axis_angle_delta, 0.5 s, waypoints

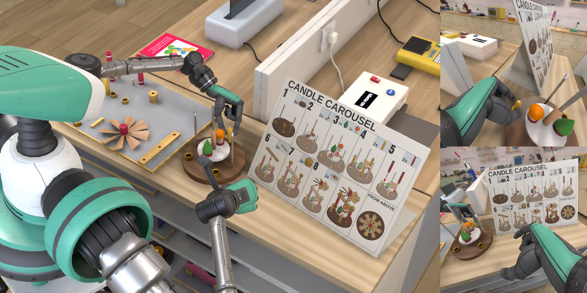R 423 -106 123, 18 65 -74, 97 -26 1, 51, tips 15 1 124, 15 92 126, 6 44 74, -10 40 66, -21 39 60. L 612 115 69, -39 -52 -76, -81 58 2, 7, tips 16 -29 124, 16 -57 127, 7 -45 63, -10 -43 56, -22 -42 51. Base. Camera -289 -935 1277, 47 57 -68, 77 -64 -1

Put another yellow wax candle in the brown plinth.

right position: 0.0 0.0 0.0; gripper: 5.1; thumb: 0.0 0.0 0.0; index: 0.0 0.0 0.0; middle: 0.0 0.0 0.0; ring: 0.0 -0.1 0.0; little: 0.1 0.0 0.0
left position: 0.0 0.1 0.0; gripper: 2.3; thumb: -0.1 0.9 0.0; index: -0.2 -1.6 -0.2; middle: 0.0 0.2 1.0; ring: 0.0 0.2 0.7; little: 0.0 0.2 0.7
base: 0.0 0.0 0.0
